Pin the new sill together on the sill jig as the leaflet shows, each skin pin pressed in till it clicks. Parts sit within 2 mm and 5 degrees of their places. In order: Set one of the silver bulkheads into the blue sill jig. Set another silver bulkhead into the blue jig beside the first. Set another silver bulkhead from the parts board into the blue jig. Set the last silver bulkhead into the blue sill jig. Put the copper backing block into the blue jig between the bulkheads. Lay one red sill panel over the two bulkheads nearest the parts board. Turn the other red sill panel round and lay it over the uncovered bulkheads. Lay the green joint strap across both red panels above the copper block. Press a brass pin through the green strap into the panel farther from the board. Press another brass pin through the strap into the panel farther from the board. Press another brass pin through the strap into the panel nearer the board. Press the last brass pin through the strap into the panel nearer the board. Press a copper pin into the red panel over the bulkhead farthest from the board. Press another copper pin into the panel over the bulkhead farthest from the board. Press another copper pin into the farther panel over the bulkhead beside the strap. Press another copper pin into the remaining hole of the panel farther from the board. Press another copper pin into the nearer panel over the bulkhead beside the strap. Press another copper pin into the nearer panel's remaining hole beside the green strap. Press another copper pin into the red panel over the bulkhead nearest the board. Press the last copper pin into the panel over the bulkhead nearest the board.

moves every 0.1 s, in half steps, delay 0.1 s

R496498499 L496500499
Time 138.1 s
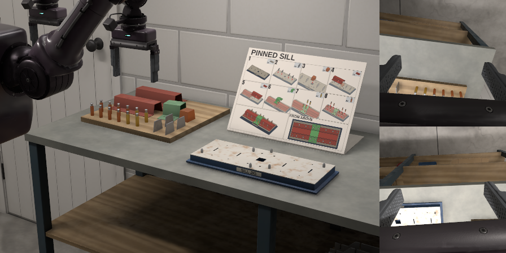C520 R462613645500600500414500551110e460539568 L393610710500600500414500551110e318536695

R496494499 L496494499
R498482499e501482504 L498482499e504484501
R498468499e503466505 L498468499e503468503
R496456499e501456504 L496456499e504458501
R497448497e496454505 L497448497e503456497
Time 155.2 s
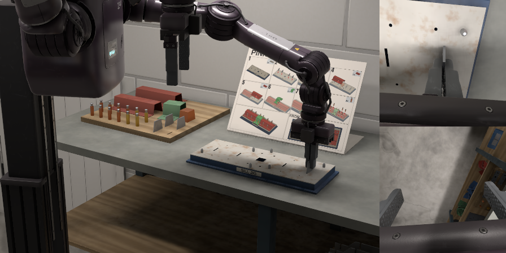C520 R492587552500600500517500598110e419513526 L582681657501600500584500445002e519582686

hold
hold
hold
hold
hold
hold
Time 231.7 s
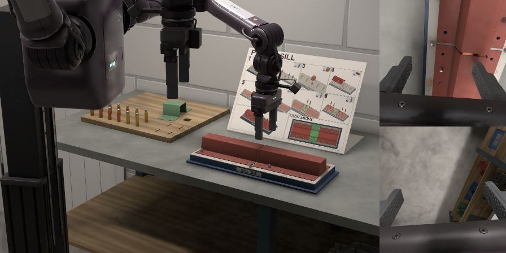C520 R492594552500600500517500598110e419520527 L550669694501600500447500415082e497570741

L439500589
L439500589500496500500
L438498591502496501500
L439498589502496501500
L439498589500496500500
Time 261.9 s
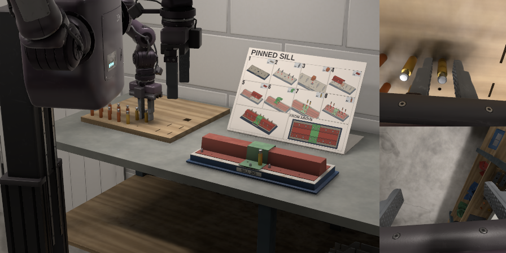C520 R492594552500600500517500598110e420520527 L459684771500600500583500444024e407564750

L498498499
hold
hold
hold
L498484499e493500496
L499468497e490494492
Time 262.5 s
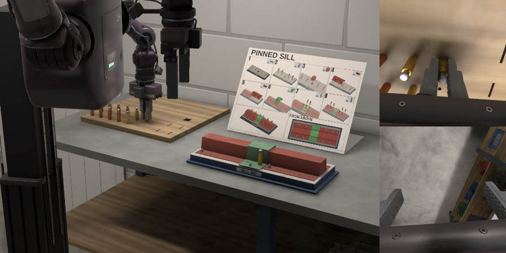C520 R492594552500600500517500598110e420520527 L458683771500600500583500444011e406564750

L505458491500500500500e489486490
L514456482
L537464464
L560474446
L574484434e542518526
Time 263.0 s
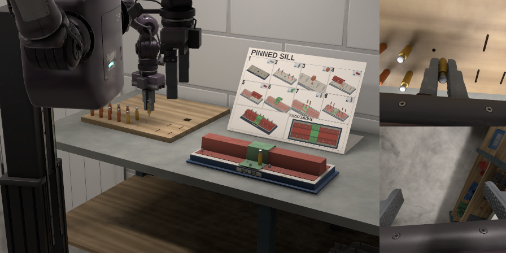C520 R492594552500600500518500598110e420520527 L465673765500600500583500444011e408561750

L578492429e551526531
L578494429e563528533
L578496429e574528533
L579496427e585528530
L579496427e595526525
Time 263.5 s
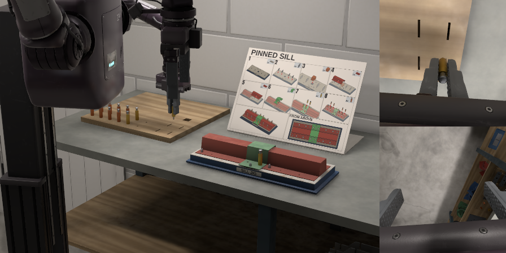C520 R492594552500600500517500598110e420520527 L487672746500600500583500444011e426569759

L579496427e597528519
L579496427500498500500
L578496429
L578496429
L578496429
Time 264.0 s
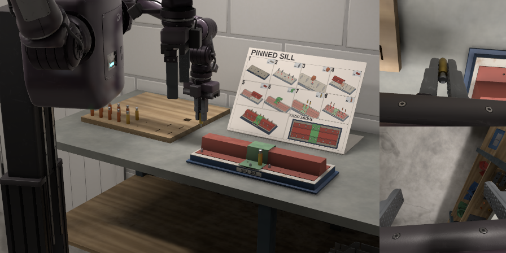C520 R492594552500600500517500598110e420520527 L510671727500600500583501444011e455576761

L578496429
L576496428501498498500
L579496427
L578496429
L578496429e593508442
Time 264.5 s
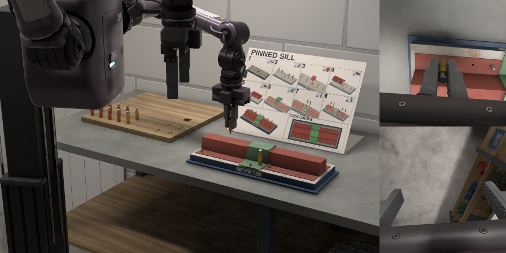C520 R492594552500600500517500598110e420520527 L533670707500600501584500445011e483582752

L576498428e588490436
L576500430e582482430
L567502438e572488429
L557508449
L539512464
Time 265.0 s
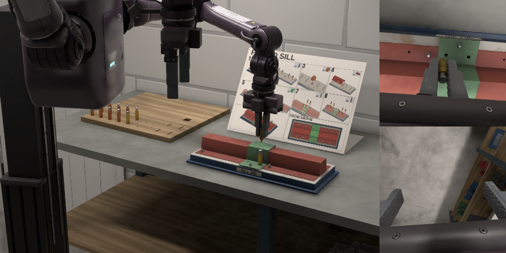C520 R492594552500600500517500598110e420519526 L554671689500600501584500445011e504579734

L525512476
L513512487
L504512495
L498508499
L497502501
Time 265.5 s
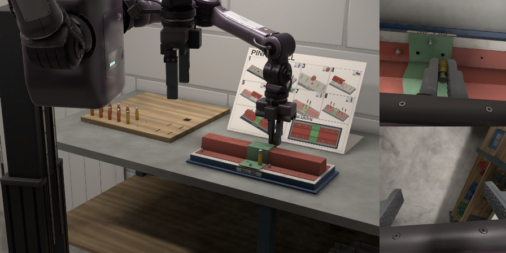C520 R492594552500600500517500598110e419519526 L560675684500600501584500445011e507581729

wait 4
L497498501
hold
L497498501
hold
hold
L498502499
L498506499
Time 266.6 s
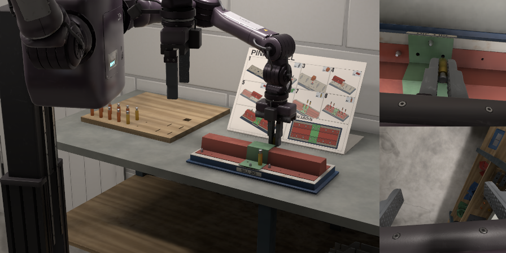C520 R492594552500600500517500598110e420519526 L560675684500600501584500445011e507581729

L497508501
L497510501
L498512499
L498514499
L497518501
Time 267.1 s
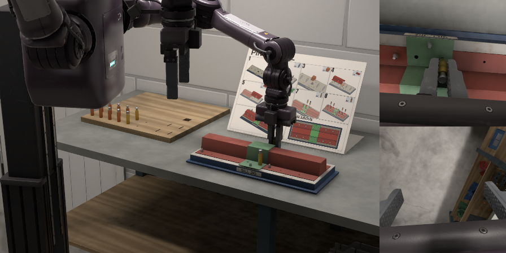C520 R492594552500600500517500598110e420519526 L560678684500600501584500445011e507583729

L497522501
L497522501
L497526501
L497526501
hold
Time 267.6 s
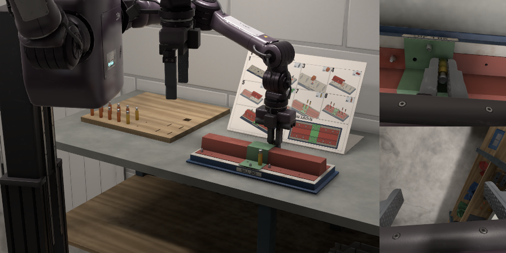C520 R492594552500600500517500598110e420519526 L560680684501600501584500445011e508584728

L497512501
L497504501
L497500501
L497496501
hold
hold
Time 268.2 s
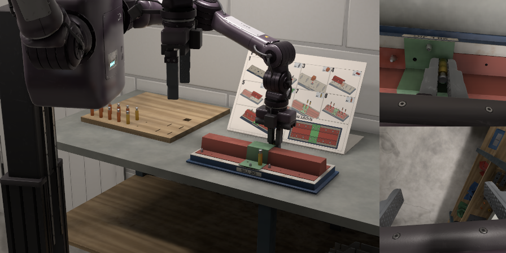C520 R493594552500600500518500598110e420519527 L560680684500600501584500445011e507584728

L497496501500500500516
hold
hold
hold
hold
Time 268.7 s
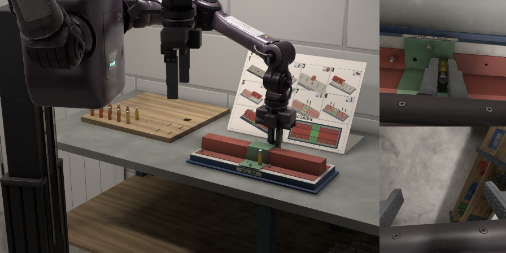C520 R492594552500600500518500598110e419519526 L560680685500600501584500445021e507584728

hold
hold
L498498499
hold
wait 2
L496474501
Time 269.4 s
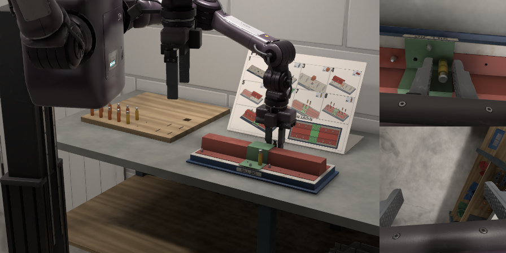C520 R492594552500600500517500598110e420519526 L560680685500600501584500445027e507583728

L496448501e495474509
L492430504e497454510
L484426511500500500500e491438516
L462444525e475444532
L440472541e459468548
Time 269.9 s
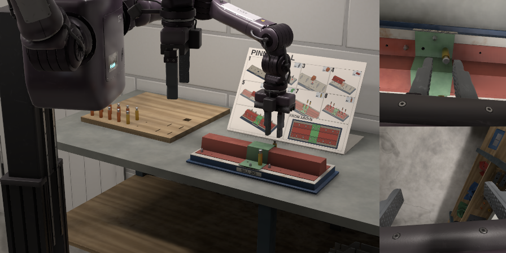C520 R492593552500600500518500598110e419520527 L558664686501600500584499445027e503571734

L421492556e441496565
L412500564e429508569
L406506568e419512566
L407506566
L407502564
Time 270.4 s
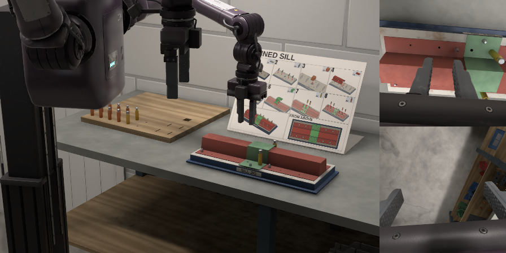C520 R492594552500600500517500598110e420520527 L534663702501600500584500445027e481573753

L407504564
L407504564
L407504566
L407504564499502502500e376516518
L407504564e378494506
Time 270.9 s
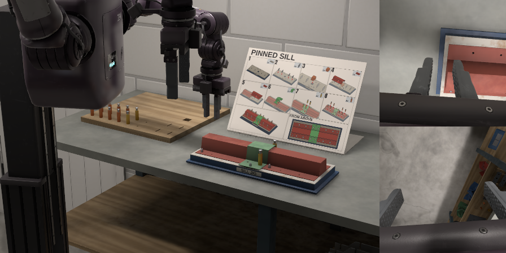C520 R492594552500600500517500598110e420520527 L509665720501600500583499445027e447580762

Re502500501 L407504566e380464494
L407502564e388440482
L407502564e392434471
L407502564e397448460
L407502564e400464452
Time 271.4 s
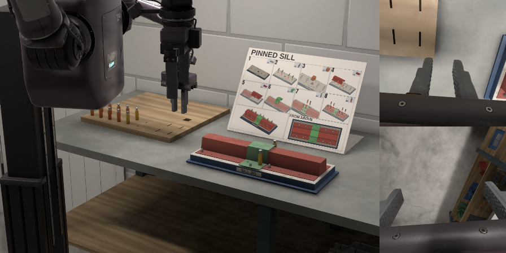C520 R492594552500600500517500598110e420520527 L483666738500600500583500444027e415566755

L407504564e408472447
L407506566e421472445
L408504562500502500500e445458448
L421502556e491418463
L432502547e538388479
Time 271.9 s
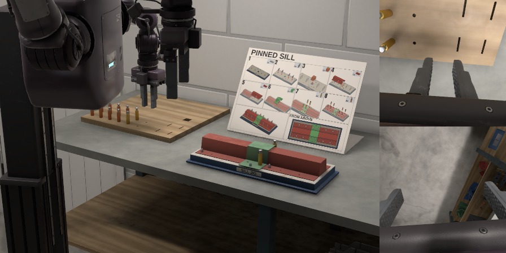C520 R492594552500600500517500598110e420520527 L458667756500600500583500444027e399553741

L440504541e554402488
L448512538e547440497
L456518532e540468507
L470522520e530490512
L485522508e519502513
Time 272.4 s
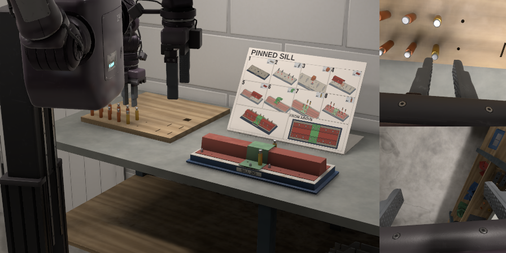C520 R492594552500600500517500598110e420520527 L443670766500600500583500444027e411537741

hold
hold
hold
L499500497
hold
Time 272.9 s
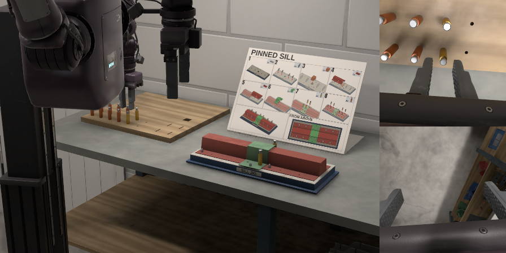C520 R492594552500600500517500598110e420520527 L443673766500600500583500444027e412538742

L498510499e512502508
L498524499e529504520
L499538497e531516527
L501544498
L498536499
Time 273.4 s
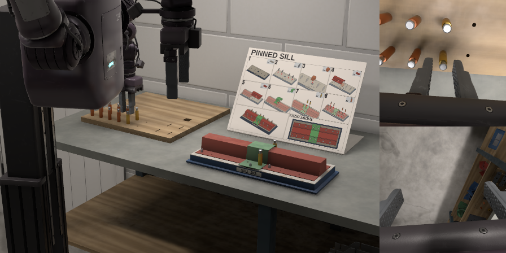C520 R492594552500600500517500598110e420520527 L443679766500600500583500444027e418542748

L498522499
L497510497
hold
L498498499
L498498499500500500473
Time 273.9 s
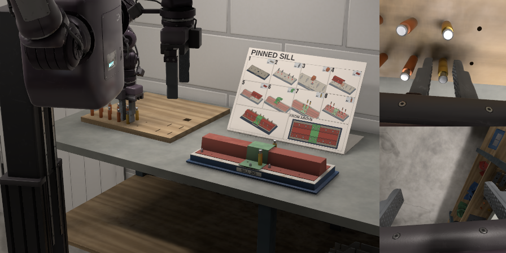C520 R492594552500600500517500598110e420520527 L443684766500600500583500444027e419544750

hold
hold
hold
hold
hold
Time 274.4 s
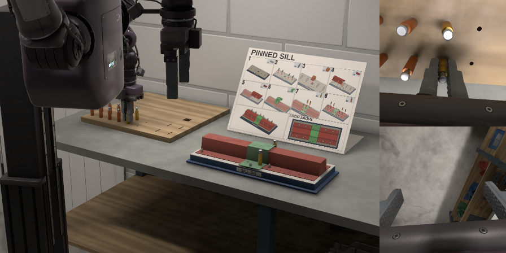C520 R492594552500600500517500598110e420520527 L443684766500600500583500444011e419544750

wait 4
L499500497
hold
hold
L499484497
L499468496
L506456489
L518452478e511458478
L540460456e520464485
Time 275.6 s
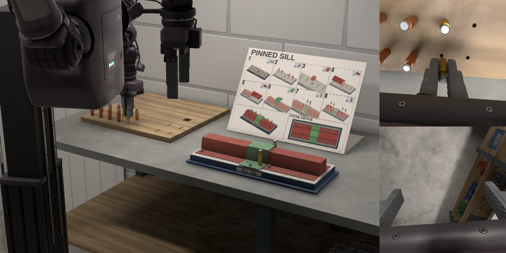C520 R492594552500600500517500598110e420520527 L444677765500600500583500444011e419537745

L561472436
L571482424
L574486421
L575488419
L575490419e528534530
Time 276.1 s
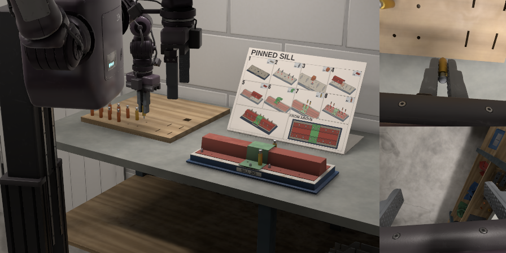C520 R492594552500600500517500598110e420520527 L463670746500600500583500444011e425537747

L575492419
L574490421
L576490422500498500500
L577492420
L577492420
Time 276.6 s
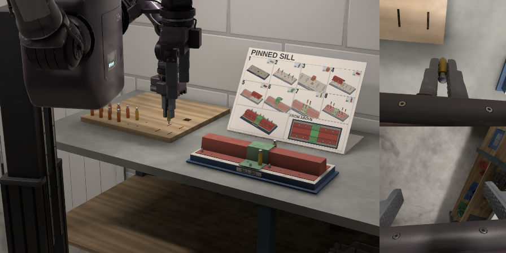C520 R492594552500600500517500598110e420520527 L484668725500600500583500444011e440552758

L575490419
L575490419
L571492424
L553494442500498500500
L532496460
